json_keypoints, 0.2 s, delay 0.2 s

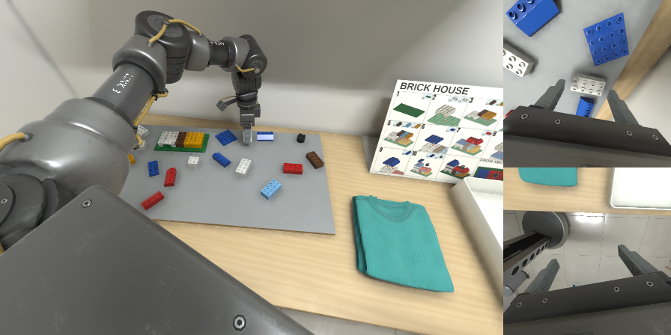R 312 -409 284, 0 0 -100, 61 -79 0, 110. L 628 380 55, 0 0 -100, 82 57 0, 79. Base. Head 32 51. Camera 115 40 605, 53 33 -78, 53 -85 0
{"right": {"points": [312.6, -409.2, 403.8, 272.8, -358.0, 283.8, 352.0, -460.7, 283.8]}, "left": {"points": [627.8, 379.2, 174.5, 668.7, 408.0, 54.6, 587.0, 351.2, 54.4]}, "base": [0.0, 0.0, 0.000], "head": [0.558, 0.891]}

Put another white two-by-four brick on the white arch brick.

{"right": {"points": [312.7, -409.1, 403.8, 272.9, -357.9, 283.8, 352.1, -460.6, 283.8]}, "left": {"points": [628.3, 380.3, 151.3, 669.2, 409.1, 31.4, 587.5, 352.3, 31.2]}}
